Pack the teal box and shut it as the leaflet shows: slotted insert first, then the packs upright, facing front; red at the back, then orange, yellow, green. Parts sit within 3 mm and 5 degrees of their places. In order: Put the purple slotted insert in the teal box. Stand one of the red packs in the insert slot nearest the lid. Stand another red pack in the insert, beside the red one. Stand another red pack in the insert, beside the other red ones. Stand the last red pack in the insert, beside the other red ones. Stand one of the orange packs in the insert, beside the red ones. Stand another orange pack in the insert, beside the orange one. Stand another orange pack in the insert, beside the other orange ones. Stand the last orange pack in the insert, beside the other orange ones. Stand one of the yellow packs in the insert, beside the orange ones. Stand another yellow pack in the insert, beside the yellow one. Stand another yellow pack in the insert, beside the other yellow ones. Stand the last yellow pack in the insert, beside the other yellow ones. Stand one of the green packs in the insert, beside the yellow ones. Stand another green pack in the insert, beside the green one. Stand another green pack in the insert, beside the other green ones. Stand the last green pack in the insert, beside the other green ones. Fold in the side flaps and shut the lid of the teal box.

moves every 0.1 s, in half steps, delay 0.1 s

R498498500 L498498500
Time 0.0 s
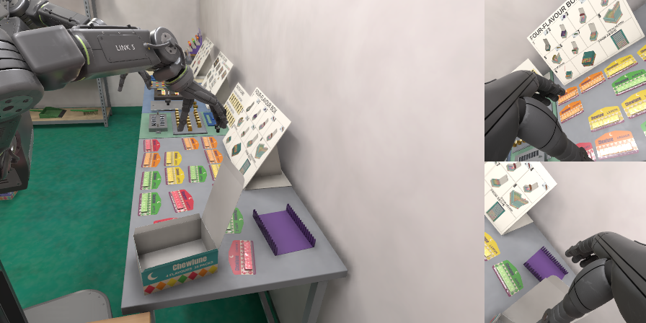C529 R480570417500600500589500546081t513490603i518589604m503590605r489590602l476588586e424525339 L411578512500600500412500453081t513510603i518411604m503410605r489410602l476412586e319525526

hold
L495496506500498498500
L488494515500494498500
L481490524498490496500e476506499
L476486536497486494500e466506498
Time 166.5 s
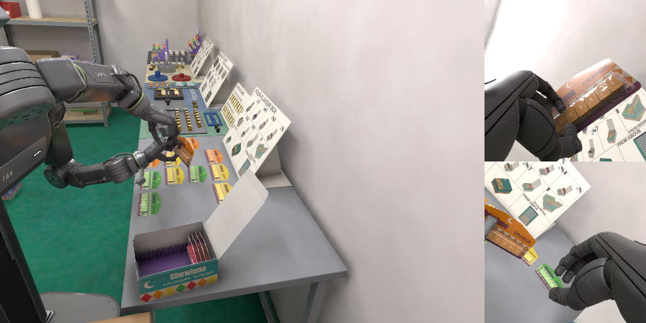C529 R452593440506600503592493539013t513526605i520552605m505552605r492534555l482533550e417534356 L454619471584526548476597489008t515476590i515448591m505462553r491465548l482465543e349652482

L473476366516514462500e553502494
L476478393511512471500e549502491
L481482421508508481500e545500497
L487488456503504488500e532498504
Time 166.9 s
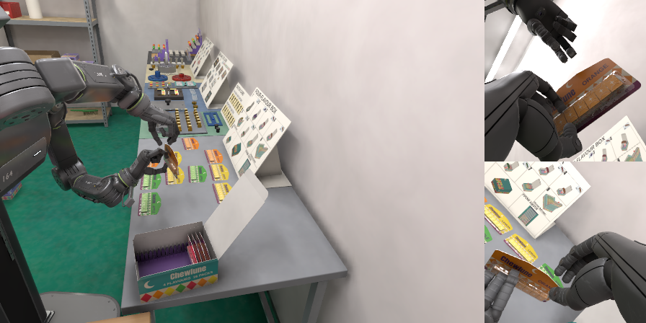C529 R452593440506600503592493539013t513526605i520552605m505552605r492534555l482533550e416534356 L451615450590505544495600498008t515476590i515448591m505462553r491465548l482465543e355652481

L494494481503502494500
hold
L498498498
L498498498500502500500
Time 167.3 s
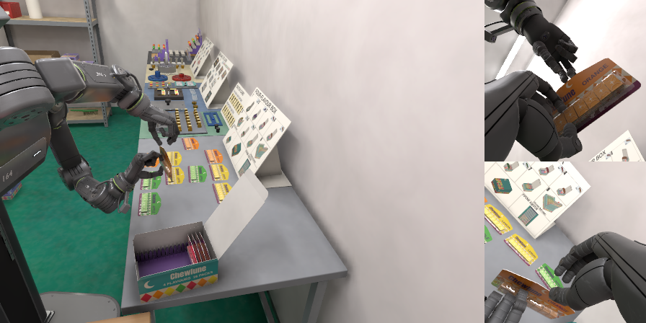C529 R452593440506600503592493539013t513526605i520552605m505552605r492534555l482533550e416534356 L450613445591500542500600500008t515476590i515448591m505462553r491465548l482465543e359652482

R498500498500498500500
R496510500500492500500
R494520499500484498500
R494528499500484498500
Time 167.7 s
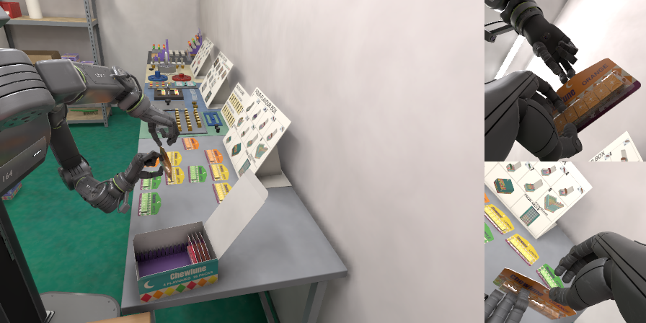C529 R452595440506600503590493543013t513526605i520552605m505552605r492534555l482533550e417535355 L450613445591500541500600500008t515476590i515448591m505462553r491465548l482465543e359652482

R496528498
R498522500500496500500
R498516500t500504499i500498500m500498500 Lt499493497i502509495r500499499
R498510500t500506499i500496500m500496500
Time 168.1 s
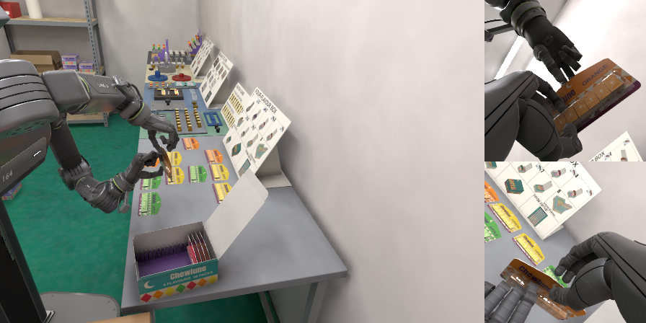C529 R452599440506600503588493547013t513526605i520552605m505552605r492534555l482533550e418537354 L450613445591500541500600500008t515476591i515448592m505462553r491465548l482465543e359652482

R498506498t500505500
R498504498t500504500i500496500m500496500
Rt500503500i500496500m500496500
Rt500504500i500496500m500496500
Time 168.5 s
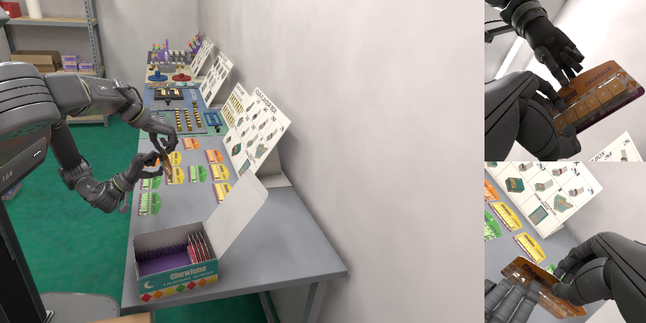C529 R452600440507600503588493547003t513532604i520548605m505547605r492534555l482533550e419538354 L450613445591500541500600500008t513476591i515448592m505462553r491464547l482465543e359652482

Rt499504500i500495500m500495500 Lt501495498i501507497
R496498498t500501500i500497500m499500500 L496498498t500498499i500502499
R496498496t500506498i499498499m499498499r500500499l500500499 L495498493t500501500i500499500
Rt501512495i498496497m499496497r500500498l500500498 L491498491
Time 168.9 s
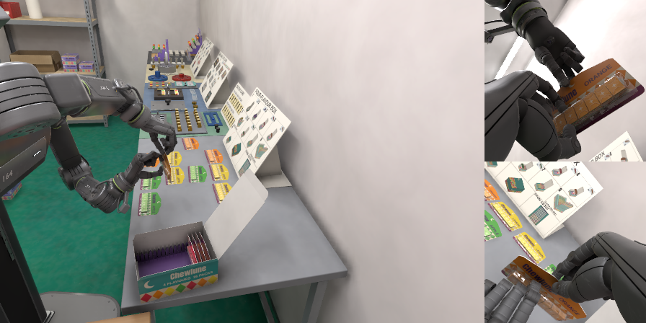C529 R452600439506600503588493547000t513533605i520544606m505545605r492534555l482533550e419538354 L449613444591500541500600500009t513476591i515447592m505462553r491464547l482465543e359652482

Rt502515494i498494497m500493496r500500497l501500498 L483500490t500502500i500498500
R498500498t502513494l501500498 L463502486t500503500i500498500
Ri499493497m500493496r500500498l501501498 L445504486t499506500i499493499m500500501r500501501l500500501
Ri499492497r500500498 L444514514t500504500i499494500m500501505r500500503l500501503e440498511
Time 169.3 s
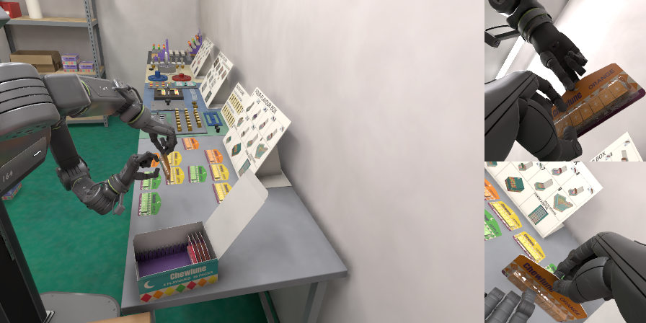C529 R452600439506600503588493547000t513535604i520545605m506544605r492534552l483533547e419538354 L444614442591500541500600500015t513480591i515443592m505462553r491464547l482465543e356652481

R498498498t501513495m499493497r500500498l500500498 L456528553500498502500i499496500m500500505r500501503e432492535
R502502486i498493498r500500498l500500498 L475538594497490510500t501500500m500500505r500503504l501502503e436486549
R509506471 L495540618494482519500m500500505r500501504l501501503e448482550
R521516442r500500498l500500498 L512536626486474531500r500500504l501501502
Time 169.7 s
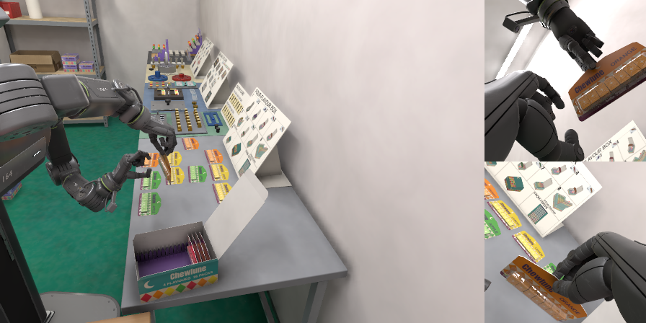C529 R452601438507600503588493547000t513535604i520544605m505544605r492534550l482534545e419539353 L439619453590504544496600499018t513482591i514440592m505463559r491466551l482467547e347651486

R534522413500502498500e490516428 L520532623482470538500
R541530390e482520411 L523528617477468542500m500500501r500500502l500500502
R546532380502504498500r500501499l500501499 L525526616475468545500
R548534379502504498500 L525526618471472547500
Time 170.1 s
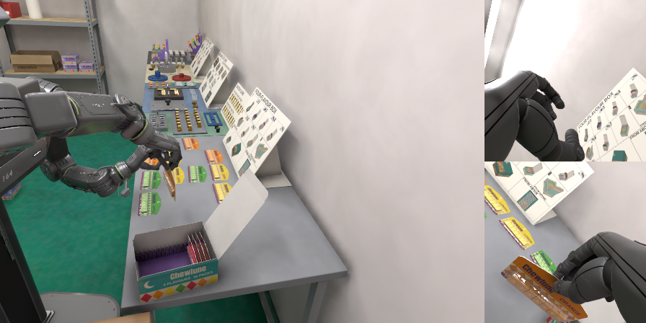C529 R459605422507600503588492546000t513535604i520544605m505544605r492534548l482534544e417541341 L442626476577529556475596485018t514482591i514440592m505463562r491466555l482467549e340649490

R554534381500506498500 L525526620467478547500e519506492
R555536389500506498500 L520526621463484546500e528500517
R555534406r499501499l500501500 L516526623460492548500e530498523
R548528435 L504528623460502548500e520492538
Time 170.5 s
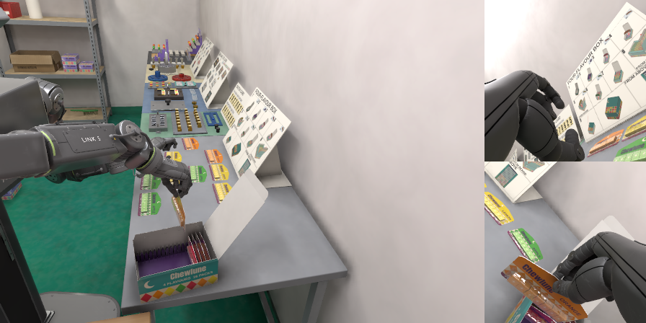C529 R469612401508600505590490543000t513535604i520544605m505544605r492534548l482535543e413548325 L446632498557561556452579462018t514482591i514439592m505463562r491466555l482467550e342650489

R539520462 L492528620461512546500e506478569
R522510484 L471526613463520544500
L450524605465528544500
L426518586469534545500e426404622
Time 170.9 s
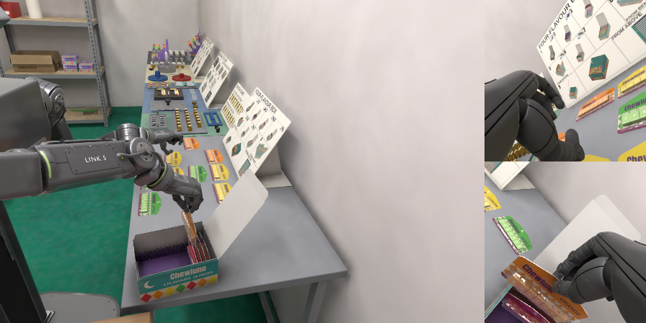C529 R475615394508600504590491543000t513535604i520544605m505544605r491535547l482535543e411552321 L443639518539586534429552452018t514482591i514439592m505463562r491466555l482467550e342646500

R498498500 L410506566471536543500e413392607
L398492545475538543500e412392583
L394484530477540542500
L395496520481540540500
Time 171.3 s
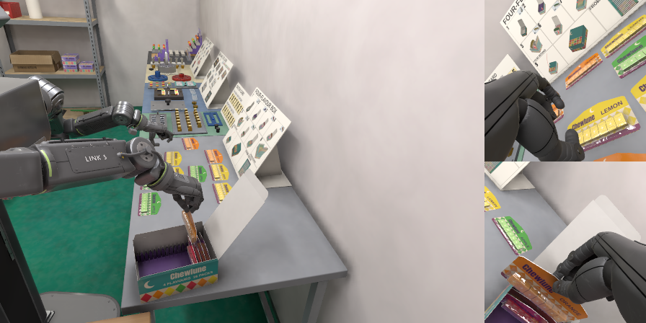C529 R475615395509600504590491543000t513535604i520544605m505544605r491535547l482535543e412552321 L426640530519597512409522464018t514482591i514439592m505463562r491466555l482467550e327628519

L406514513484536534500
L435534507489526525500
L466544502
L488534501
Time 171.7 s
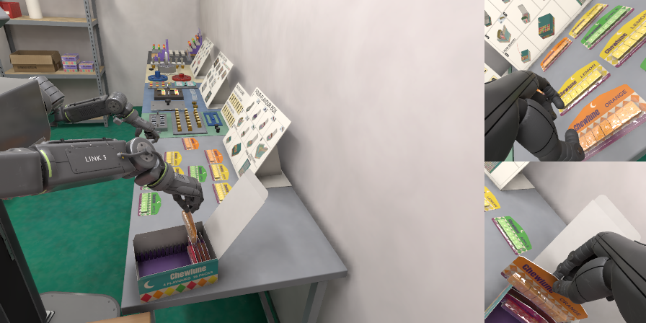C529 R475615394509600504590490543000t513535604i520544605m505544605r491535547l482535543e412552321 L411644532501600501401501483018t514482591i514439592m505463562r491466555l482467550e315616522

hold
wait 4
R498498498
R498498496 L498500500
hold
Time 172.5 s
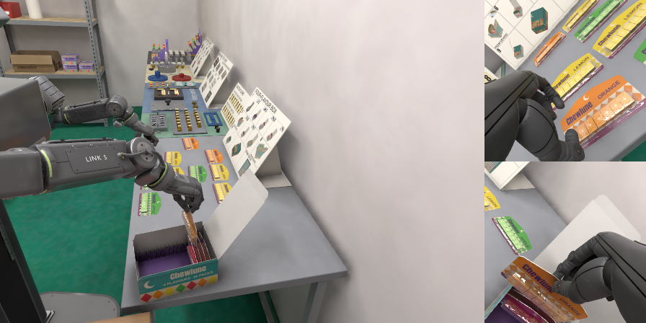C529 R475615395509600504590491543000t513535604i520544605m505544605r491535547l482535543e412552321 L411647532500600500401500483018t514482591i514439592m505463562r491466555l482467550e314617521

hold
hold
R496508483496502496500 L500510500
R495516471495504493500 L500522500
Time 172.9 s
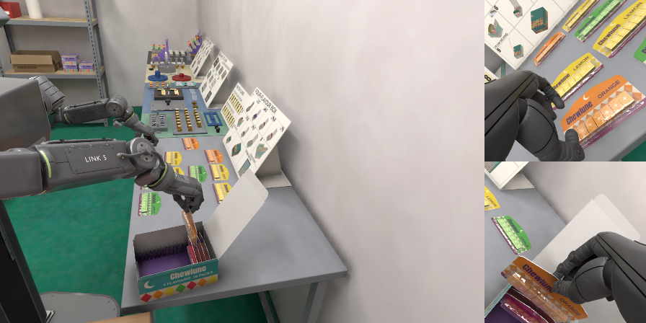C529 R476615394509600504590490543000t513535604i520544605m505544605r491535547l482535543e412552321 L411647532500600500401500483018t514482591i514439592m505463562r491466555l482467550e314617521

R496520465493506493500 L498534500
R498520468494504495500 L498538498
R498530480496502498500e500510496 L498536498
R497540490498502498500 L498534500
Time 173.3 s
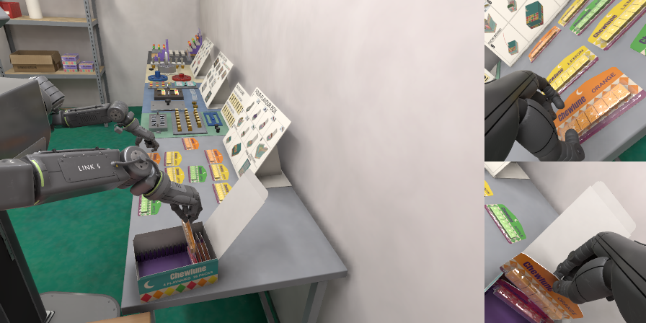C529 R475620388513599500591488541000t513535604i520544605m505544605r491535547l482535543e410554318 L411654532500600500401500483018t514482591i514439592m505463562r491466555l482467550e314619519

R498546498 L498528500
R498544500 L498522500
R498536500 L498516498
R498526500 L498510498
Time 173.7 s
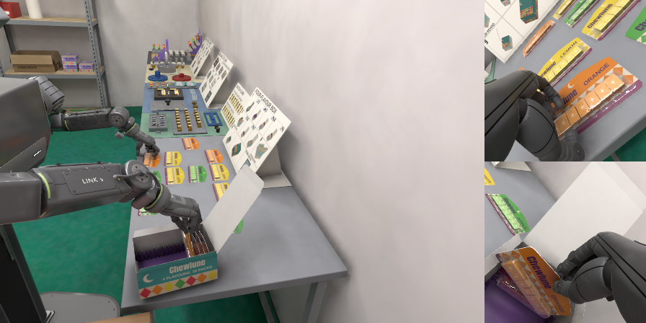C529 R475627388513599500591488540000t513535604i520544605m505544605r491535547l482535543e411558318 L411658532500600500401500483018t514482591i514439592m505463562r491466555l482467550e314620518

R498516500
R498506500
hold
hold
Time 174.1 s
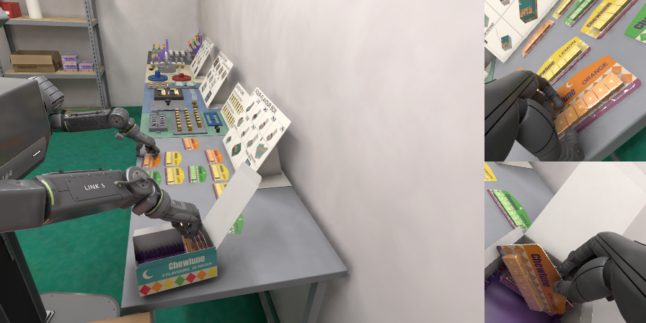C529 R475630388513599500591488540000t513535604i520544605m505544605r491535547l482535543e412560319 L411659532501600500401501483018t514482590i514440591m505463562r491466555l482467550e314620518

R498484500
R498466500
R498436502e488460501
R497414506e483444504 Li500499501
R494400517 Lt501500500
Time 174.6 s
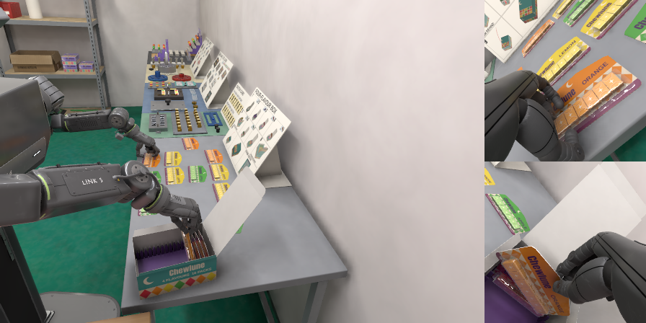C529 R475622388513599500591488540000t513535604i520544606m505544605r491535547l482535543e410554318 L411659532501600500401501483018t514482590i514440591m505463562r491466555l482467550e314620518

R490402535
R483424564
R478452590e525462561 Li499499501
R474482606500502500500e537472581
